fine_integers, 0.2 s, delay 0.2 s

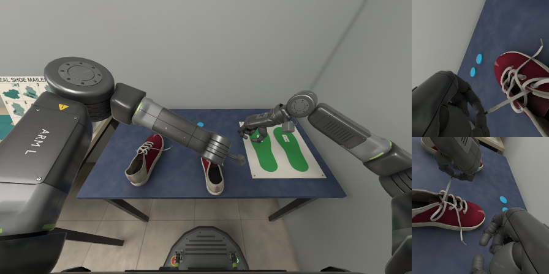R 459 -179 168, -8 4 -100, 47 88 -1, 5, tips 18 32 107, 18 61 108, 6 43 74, -10 40 66, -21 39 59. L 432 23 128, 9 43 -90, -98 19 -1, 0, tips 17 -40 107, 19 -51 109, 7 -45 64, -10 -42 57, -22 -41 52. Base. Head 0 46. Camera 100 -3 602, 66 0 -75, 0 -100 0
45891,-17902,16793,-7433,-29644,-243,498,1775,3231,10674,1835,6123,10756,605,4335,7413,-957,4018,6596,-2150,3895,5930,43199,2287,12838,-17620,21286,3962,0,1744,-3966,10731,1905,-5127,10860,662,-4457,6421,-1004,-4225,5745,-2167,-4144,5219,0,0,0,-6,7999

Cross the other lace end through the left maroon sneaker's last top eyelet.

45887,-17839,16815,-7433,-29644,-236,478,1780,3238,10674,1848,6093,10746,570,4344,7379,-960,4010,6597,-2126,3862,5976,47008,5248,15459,-14153,23092,3542,0,1765,-4488,10464,1946,-4657,10590,660,-4458,6411,-1048,-4201,5775,-2108,-4060,5286,-2,4,-2,-7,7996
